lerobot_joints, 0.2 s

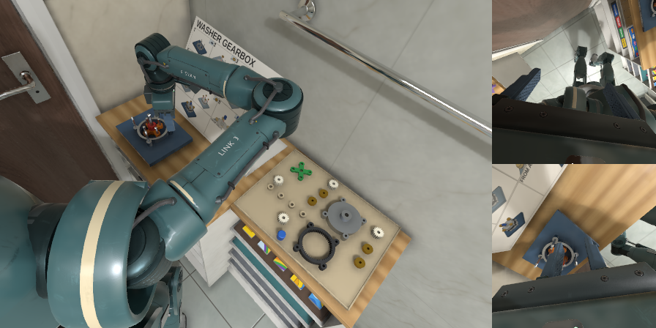R joints 99 44 -99 102 -85 86 -39, 463 -187 133, 1 -1 -100, -99 -12 -1, 37. L joints 166 54 -110 109 -33 115 -119, 241 243 453, 0 0 -100, 0 -100 0, 110. Torso joints 372. Base. Camera -56 -344 679, 57 -7 -82, -2 -100 8
{"right_j1.pos": 98.9, "right_j2.pos": 43.6, "right_j3.pos": -99.0, "right_j4.pos": 102.3, "right_j5.pos": -84.9, "right_j6.pos": 86.1, "right_j7.pos": -38.7, "right_grip.pos": 33, "left_j1.pos": 166.3, "left_j2.pos": 54.0, "left_j3.pos": -110.0, "left_j4.pos": 109.4, "left_j5.pos": -32.9, "left_j6.pos": 115.5, "left_j7.pos": -118.9, "left_grip.pos": 100, "t1.pos": 371.7, "forward.pos": 0.0, "left.pos": 0.0, "turn_left.pos": 0.0}

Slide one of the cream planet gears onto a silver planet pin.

{"right_j1.pos": 98.8, "right_j2.pos": 53.9, "right_j3.pos": -99.4, "right_j4.pos": 110.9, "right_j5.pos": -86.6, "right_j6.pos": 86.2, "right_j7.pos": -45.4, "right_grip.pos": 33, "left_j1.pos": 166.3, "left_j2.pos": 53.9, "left_j3.pos": -109.9, "left_j4.pos": 109.4, "left_j5.pos": -32.9, "left_j6.pos": 115.5, "left_j7.pos": -118.9, "left_grip.pos": 100, "t1.pos": 371.7, "forward.pos": 0.0, "left.pos": 0.1, "turn_left.pos": 0.0}
